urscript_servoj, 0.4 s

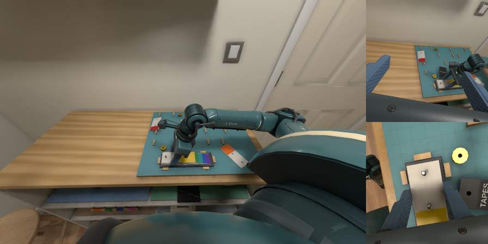R joints 51 59 -60 131 -109 78 2, 370 -158 49, 17 32 -93, 89 -46 1, 49. L joints 76 47 -13 136 -88 91 38, 344 134 422, 63 -66 -41, -72 -70 3, 110. Torso joints 379. Base. Head -31 40. Camera 102 -44 467, 66 -39 -64, -51 -86 0
servoj([0.8893, 1.0295, -1.0397, 2.2832, -1.8954, 1.3625, 0.0390]) # right
rq_move(142) # right
servoj([1.3314, 0.8250, -0.2199, 2.3790, -1.5417, 1.5859, 0.6613]) # left
rq_move(0) # left
set_torso([0.379])
set_base([0.000, 0.000, 0.0000])
set_head([-0.5373, 0.6978])

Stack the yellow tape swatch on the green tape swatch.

servoj([0.8873, 1.0287, -1.0409, 2.2827, -1.8982, 1.3608, 0.0388]) # right
rq_move(102) # right
set_base([0.000, 0.000, 0.0002])
set_head([-0.5344, 0.6986])
